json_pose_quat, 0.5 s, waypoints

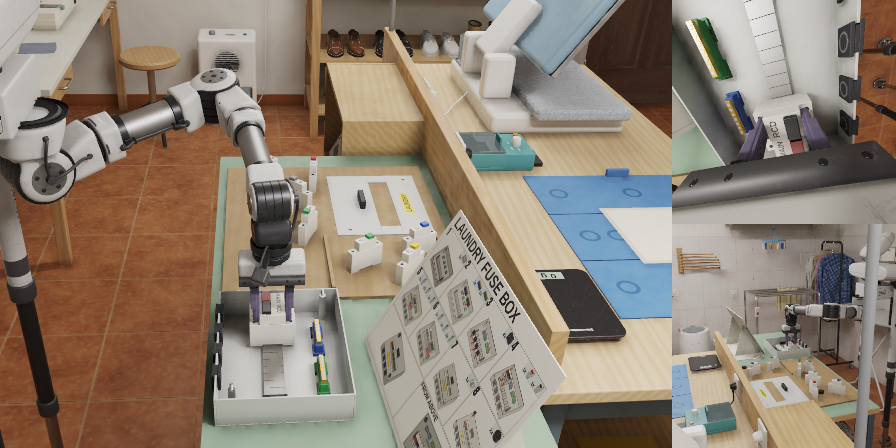R 647 -175 70, 1 0 -100, -100 0 -1, 44. Base. Camera 618 -1263 881, 11 86 -50, 99 -10 4
{"arm": {"position": [0.647, -0.175, 0.070], "rotation": [0.003, -0.706, 0.708, -0.003], "gripper": 0.044}, "base": [0.000, 0.000, 0.000]}

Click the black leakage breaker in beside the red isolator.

{"arm": {"position": [0.647, -0.175, 0.053], "gripper": 0.034}}
